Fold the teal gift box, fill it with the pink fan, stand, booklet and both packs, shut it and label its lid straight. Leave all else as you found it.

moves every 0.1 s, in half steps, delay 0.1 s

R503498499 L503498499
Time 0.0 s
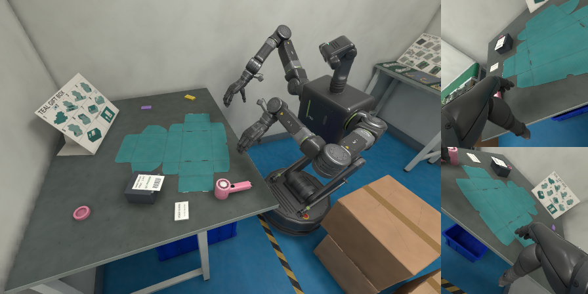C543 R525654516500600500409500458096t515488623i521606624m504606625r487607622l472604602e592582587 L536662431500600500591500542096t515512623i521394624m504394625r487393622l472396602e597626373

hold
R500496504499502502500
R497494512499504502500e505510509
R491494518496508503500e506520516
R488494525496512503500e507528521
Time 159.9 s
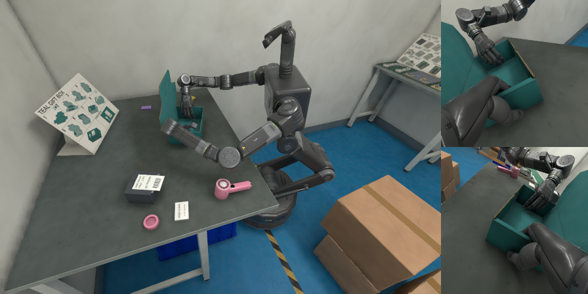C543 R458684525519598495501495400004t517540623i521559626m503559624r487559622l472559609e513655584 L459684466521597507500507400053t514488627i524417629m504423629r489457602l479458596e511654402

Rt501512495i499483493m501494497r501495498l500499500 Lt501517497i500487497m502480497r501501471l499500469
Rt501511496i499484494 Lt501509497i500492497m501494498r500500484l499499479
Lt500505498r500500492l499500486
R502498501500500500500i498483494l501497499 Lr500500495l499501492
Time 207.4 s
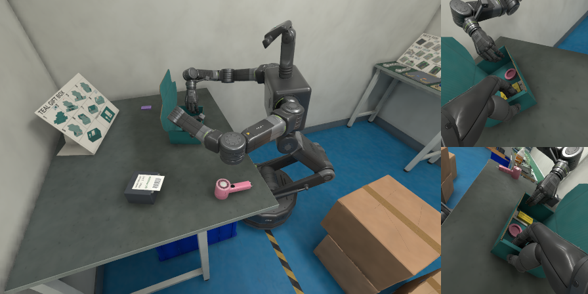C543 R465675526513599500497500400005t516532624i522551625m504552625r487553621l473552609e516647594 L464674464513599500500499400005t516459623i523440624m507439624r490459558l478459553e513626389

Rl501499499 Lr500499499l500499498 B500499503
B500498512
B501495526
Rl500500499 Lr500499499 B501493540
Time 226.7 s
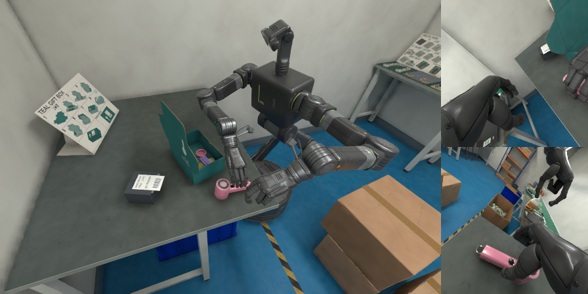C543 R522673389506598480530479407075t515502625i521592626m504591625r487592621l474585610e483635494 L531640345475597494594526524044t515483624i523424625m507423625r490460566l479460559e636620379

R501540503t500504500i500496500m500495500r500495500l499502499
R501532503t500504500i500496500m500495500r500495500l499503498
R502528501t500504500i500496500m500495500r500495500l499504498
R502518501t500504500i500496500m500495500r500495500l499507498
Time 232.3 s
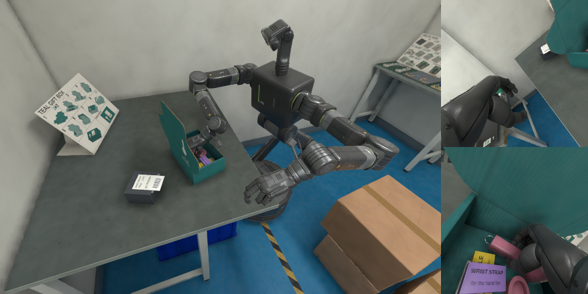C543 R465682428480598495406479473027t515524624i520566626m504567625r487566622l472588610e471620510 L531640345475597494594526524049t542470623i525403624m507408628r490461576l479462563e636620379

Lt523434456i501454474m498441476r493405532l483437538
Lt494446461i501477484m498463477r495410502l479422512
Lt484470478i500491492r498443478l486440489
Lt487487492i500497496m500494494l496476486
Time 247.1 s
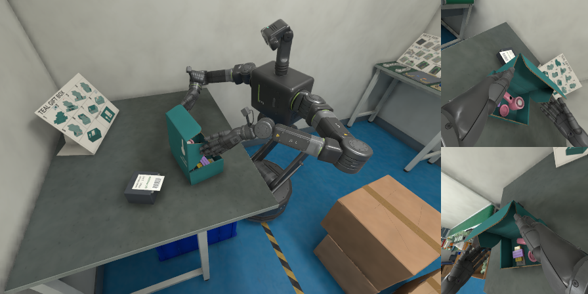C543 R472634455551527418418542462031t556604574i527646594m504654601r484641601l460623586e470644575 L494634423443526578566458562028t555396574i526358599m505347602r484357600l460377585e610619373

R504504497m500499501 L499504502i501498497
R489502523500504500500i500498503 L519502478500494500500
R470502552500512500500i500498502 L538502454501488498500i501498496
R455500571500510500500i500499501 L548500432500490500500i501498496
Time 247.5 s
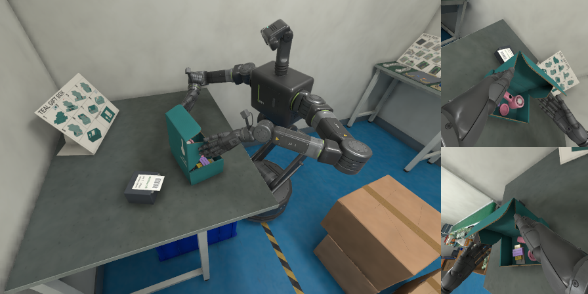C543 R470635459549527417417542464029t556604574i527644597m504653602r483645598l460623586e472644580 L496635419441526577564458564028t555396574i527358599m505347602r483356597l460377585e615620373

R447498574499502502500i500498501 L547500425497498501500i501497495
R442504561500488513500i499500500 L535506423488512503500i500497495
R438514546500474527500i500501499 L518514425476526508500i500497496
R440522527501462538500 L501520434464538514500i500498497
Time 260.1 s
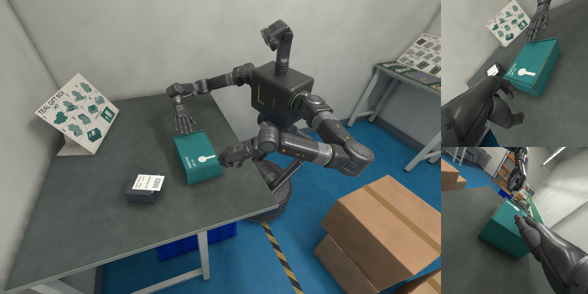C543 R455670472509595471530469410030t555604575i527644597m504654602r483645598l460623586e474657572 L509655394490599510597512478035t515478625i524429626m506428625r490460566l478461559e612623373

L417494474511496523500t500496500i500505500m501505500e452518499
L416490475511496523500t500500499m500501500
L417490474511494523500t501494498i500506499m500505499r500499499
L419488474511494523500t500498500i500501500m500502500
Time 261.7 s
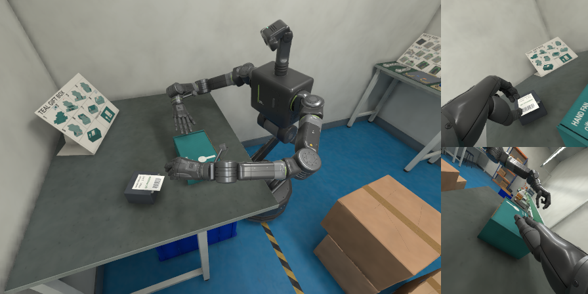C543 R455670472509595471530469410030t555604575i527644597m504654602r483645598l460623586e473657572 L458648378445579528581558495020t515470624i524436625m506435626r490460566l479461560e578639380

L464606510503498546500
L462596506504498546500
L458574509503498544500
L455546511501498538500
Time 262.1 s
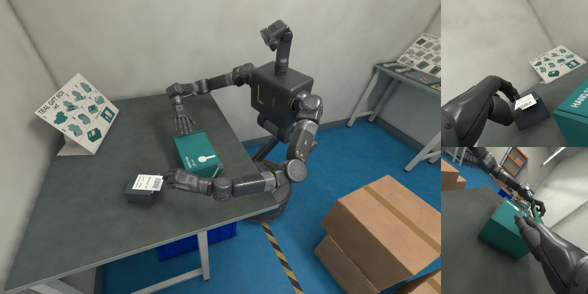C543 R455671472509595471530469410030t555604575i527644597m504654602r483645598l460623586e473657572 L449667379424558529560580497020t515470624i524436625m506435626r490460566l479461560e569664395

L462520510501498525500
L471508510500500513500
L476498504499500506500
L478498505500500504500
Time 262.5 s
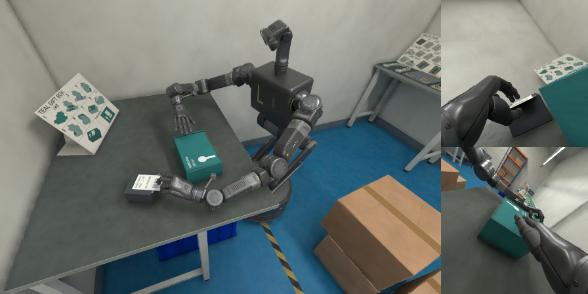C543 R455670472509595471530469410030t555604575i527644597m504654602r483645598l460623586e473657572 L441671381416545529546589498020t515470624i524436625m506435626r490460566l479461560e557663403

L488498503
L496498503
hold
hold
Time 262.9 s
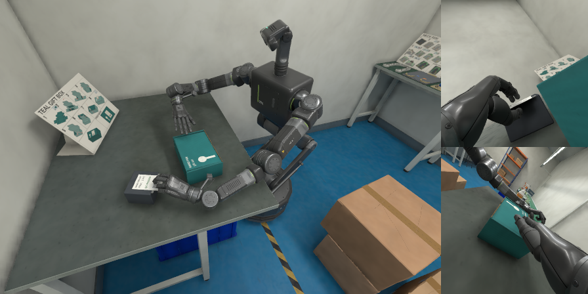C543 R454671472509595471530469410030t555604575i527644597m504654602r483645598l460623586e474657572 L439671382415544529545589498020t515470624i524436625m506435626r490460566l479461560e554660405

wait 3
L504496500
hold
L504496500
L504496500
hold
hold
Lt500495500i500505500m500506500
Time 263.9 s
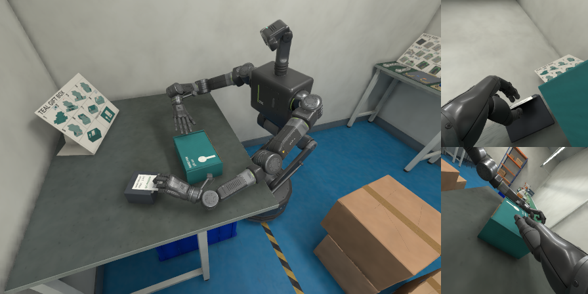C543 R455671472509595471530469410030t555604575i527644597m504654602r483645598l460623586e473657572 L439671381415544529545589498020t515470624i524436625m506435626r490460566l479461560e554661404

hold
Li500505500m500506500
Lt500496500i500505500m500506500
Lt500496500i500505500m500506500
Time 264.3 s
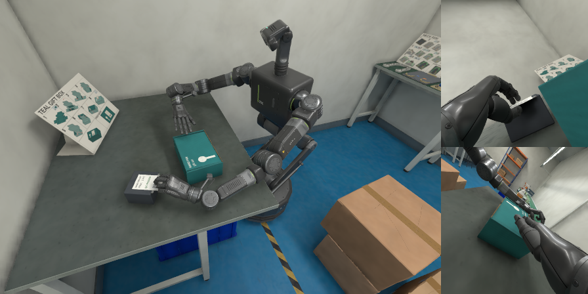C543 R455671472509595471530469410030t555604575i527644597m504654602r483645598l460623586e473657572 L439671381415544529545589498008t515465624i524442625m506442626r490460566l479461560e554661404

Lt500496500i500505500m500506500
Lt500496500i500505500m500505499
Lt500499500i500501500m500502499
Lt500495498i499502499m499504498r500500498l500500498
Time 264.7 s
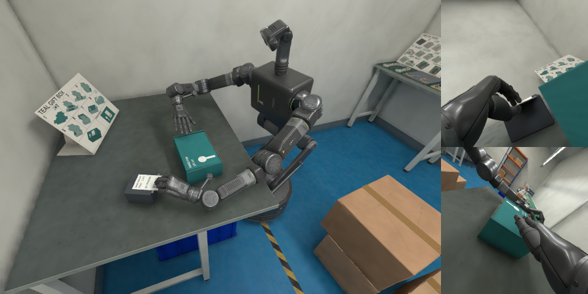C543 R455670472509595471530469410030t555604575i527644597m504654602r483645598l460623586e473657572 L439671381415544529545589498001t515463625i524447626m507446626r490460566l479461560e554661404

Lr500500497
Lt500493498i500503499m499506498l501500497
Lr500500497
Lr500500497l501500498
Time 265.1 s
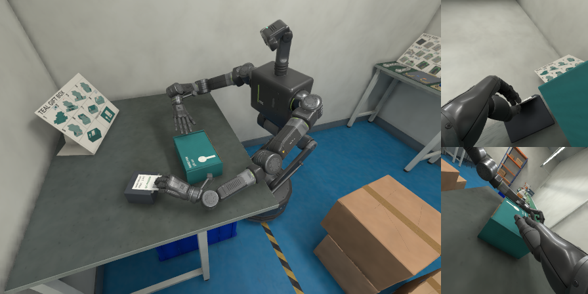C543 R455670472509595471530469410030t555604575i527644597m504654602r483645598l460623586e473657572 L439671381415544529545589498000t515462624i524448625m506447626r490460563l479461557e554661404

Ll500500498
hold
Lr500499498l500499498
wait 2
R504498502500502500500 L504488500499500502500
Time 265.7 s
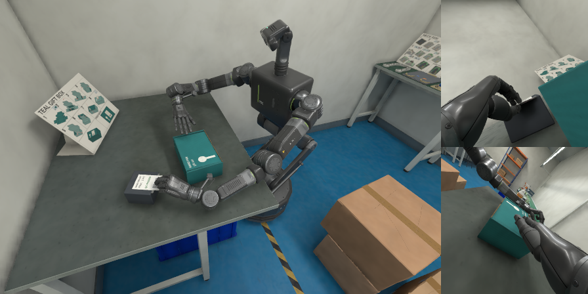C543 R455671472509595471530469410030t555604575i527644597m504654602r483645598l460623586e473657572 L439671381415544529545589498000t515462624i524448625m506447626r491459559l479460554e554661404

L509474500500500504500
R504498502500502500500 L517458497500500509500
L526444497500500513500
L536430495501500516500
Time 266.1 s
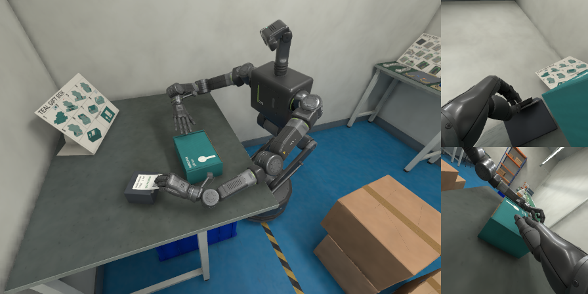C543 R455671473509595471529469409030t555604575i527644597m504654602r483645598l460623586e474657573 L440665381413540529542591497000t515461624i524448625m506449626r491459559l479460554e558664403

L539422497502500519500
R502498501 L546412502501500521500
L554406513502500519500t502495498i499503499m500503498r499499499
L564400529501500512500
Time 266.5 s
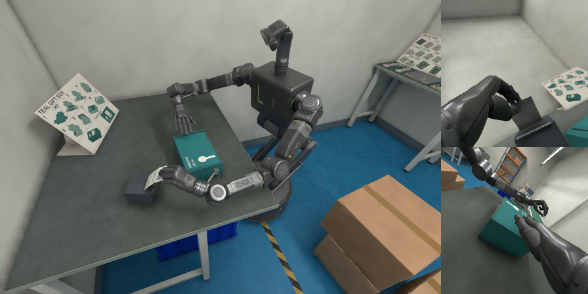C543 R455671473509595471529469409030t555604575i527644597m504654602r483645598l460623586e474657573 L448649381409529529530595498000t515461624i524448625m506449626r491459559l479460554e567669400

L571400547501500507500e573510464
L575398561
L577400566
L576402568
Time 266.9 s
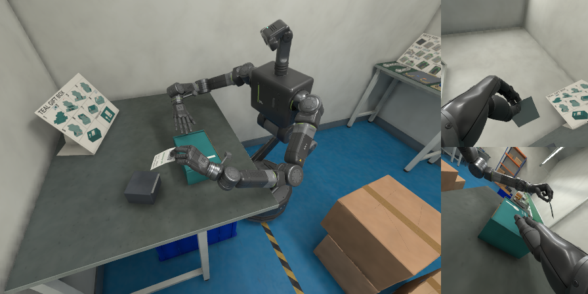C543 R455670473509595471529469409030t555604575i527644597m504654602r483645598l460623586e474657573 L462629390407525528526597499000t515461624i524448625m506449625r490458559l479460554e583668391

L569402573500500500500
L546416584499492502500
L523438595501484503500e530376441
L504486602501476503500e498408468
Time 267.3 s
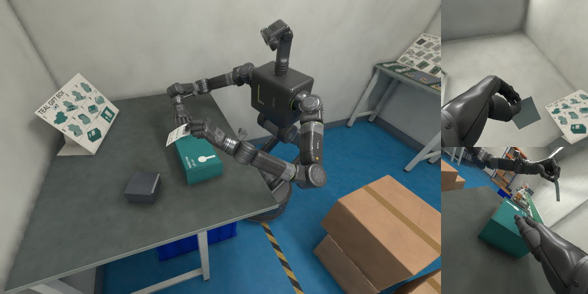C543 R455670473509595471529469409030t555604575i527644597m504654602r483645598l460623586e474657573 L473611406406525525525597499000t515461624i524449625m506449625r490458559l479460554e594648378

L494538601500470500500e466468497
L499574595500470500500e453530520
L509590582500470500500e456566532
L523600571500472500500
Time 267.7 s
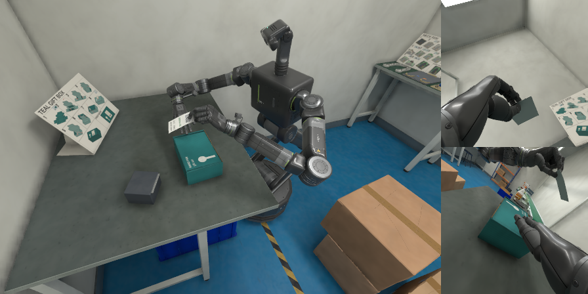C543 R455671473509595471529469409030t555604575i527644597m504654602r483645598l460623586e474657572 L473619425403524506524597505000t515461624i524448625m506449625r490458559l479460554e587650380

L530602561499474502500
L531602551499478502500
L527596537500482500500
L518564522500490500500
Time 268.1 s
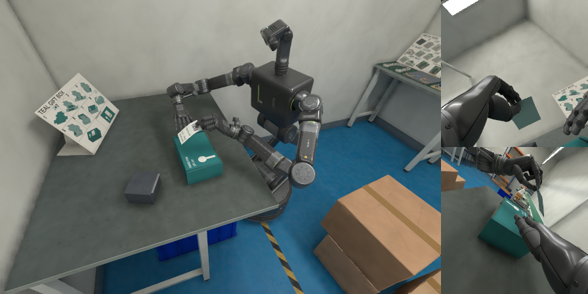C543 R455671473509595471529469409030t555604575i527644597m504654602r483645598l460623586e474657572 L478640436403523489523597508000t515461624i524448625m506449625r490458559l479460554e586667389

L507526508
Lt502495499m500502500
hold
L503498499
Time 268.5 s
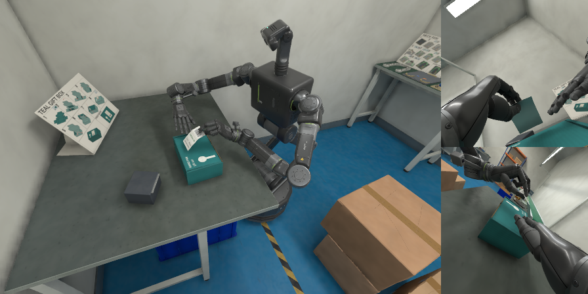C543 R455671473509595471529469409030t555604575i527644597m504654602r483645598l460623586e474657572 L479646438404523487522597509000t515461624i524449625m506449626r490458559l479460554e586669390

hold
hold
L501500498
hold
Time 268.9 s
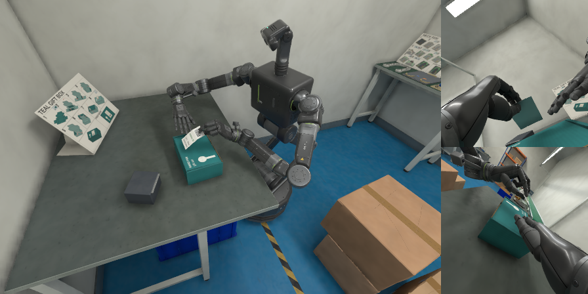C543 R455671473509595471529469409030t555604575i527644597m504654602r483645598l460623586e474657572 L479646438404524487522597509000t515461624i524449625m506449626r490458559l479460554e586669390

hold
hold
L504514500501498498500
L506532501502498496500
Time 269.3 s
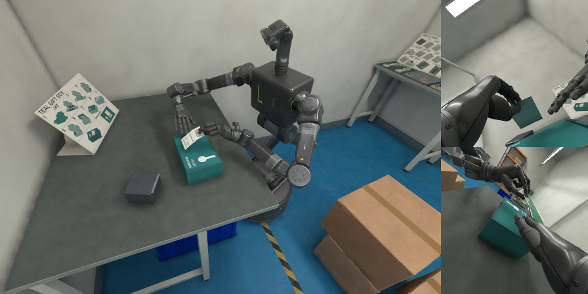C543 R455671473509595471529469409030t555604575i527644597m504654602r483645598l460623586e474657572 L479647438404524487522597509000t515461624i524449625m506449626r490458559l479460554e586670390

L506540501503498495500
R504498495 L506532501503498493500
R510502478 L508526502503498493500
R520508459 L510520503503500493500
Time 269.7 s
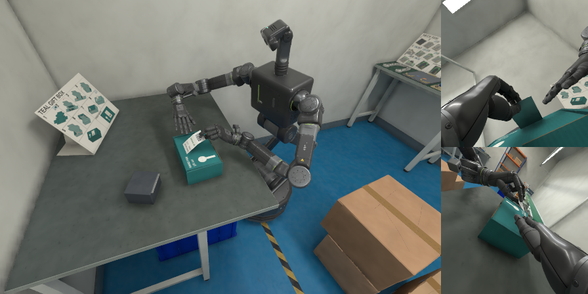C543 R455671472509595471529469409030t555604575i527644597m504654602r483645598l460623586e474657571 L480654438405528485527596511000t515461624i524449625m506449626r490458559l479460554e588672392

R523512447 L510518503503500493500
R524512445 L510518503504500491500
R524512445500498500500 L507518503506500487500
R524510450 L508516502506500487500
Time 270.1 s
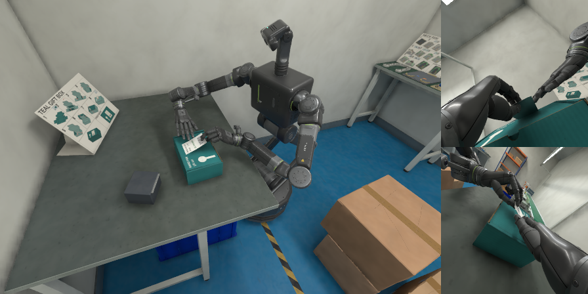C543 R459673462509595471529469409030t555604575i527644597m504654602r483645598l460623586e473660563 L482659439407534486532594514000t515461624i524449625m506449626r490458559l479460554e590673392

R516514468 L506508501504500491500
R508518488
R502520501
R501518503e504504506
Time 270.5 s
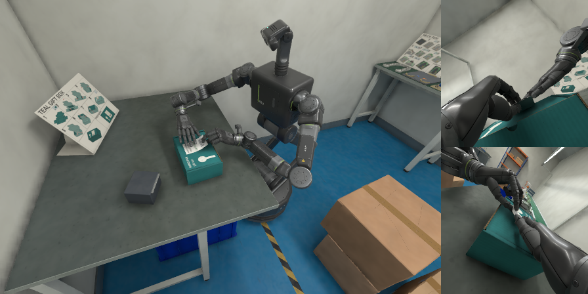C543 R462677456510595471530469410030t555604575i527644597m504654602r483645598l460623586e473662560 L482661439409539487537591517000t515461624i524449625m506449626r490458559l479460554e590673392

R502520501i500501499e502502505
R502520501
R502516501i499499500
Rr499499500 L502496501
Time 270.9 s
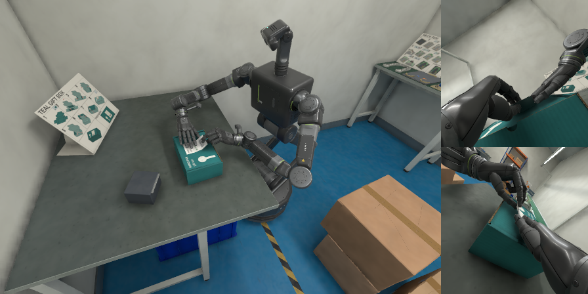C543 R462680456510595469530468410033t555604575i527647593m504656599r483646596l460623586e474663561 L482661439409540487537591517000t515461624i524448625m506449626r490458559l479460554e590673392

Ri499498503m500497503
R502506501i499496504m500497504r499498502
Rm500496504
R502508501i499497503m500496505r500499501 Lt501497499i499502499m500501499
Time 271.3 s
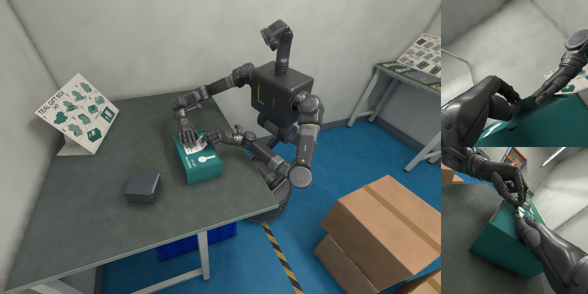C543 R462680456510594468530467410032t555604575i527646593m504655600r482646595l460623586e474663561 L482661439409539487537591517000t515462624i524448625m506449626r490458559l479460554e590673392

R501510503i499495504r500498503 Lt499500500i500499500m500501500
R501512503i500496504m500496505 Lt500501500m500499500
Ri499494506m501495506 Lt500501500i500498500m500498500
Ri500495506r500497504 Lt501501499i500497500m500496500
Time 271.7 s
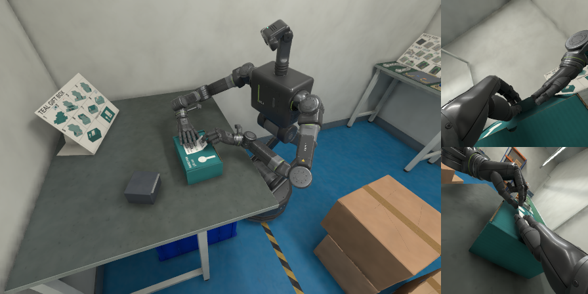C543 R462681456510594468530466411032t555604575i527645593m504656599r482647595l460623586e474663561 L482661439409539487537591516001t515464625i524448625m506449626r490458559l479460554e590673392

Ri500495507m500494507 Lt501502499i500496500m500496500
Ri500495506 L506498501t501505499i500493500m500491500r500500502l500500502
Ri500495506m500494507r500496504 L515496505r500502503l500500503
Rm500494507 L521496508t500502499r500503504l500500503
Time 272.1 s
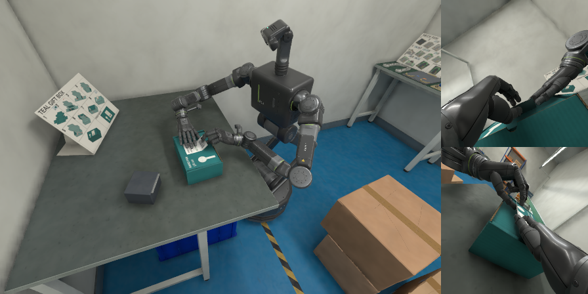C543 R462681456510594467530466411031t555604575i527644596m505655600r483646596l460623586e474663561 L482661439409539487537591517013t515471625i524442625m506442626r490459560l479460555e590673392

Ri499495506m500493507 L524494509r500502503l500500502
Rm499494506r499496504 L528494511t501496499r500500502l500500502e509498495
Ri498495506m498493507r498496504 L530496512t501495499r500500502e509498495
L530496512t502494499r500500502
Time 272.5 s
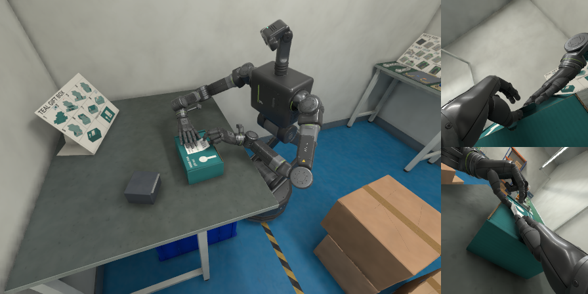C543 R462680456510594467531466411030t555604575i528644596m507654601r484645597l460623586e474664561 L486661440409539487537591516020t514474625i524440625m506439626r490461563l478460558e591673391

Ri497495506m496493507r497496504 L529494514t502494498r500500502
Rm495493507r497496505 L525494512t502494498r500499501l501501501
Rm495493508 Lt503493498r500499501
Ri497496504m494492508
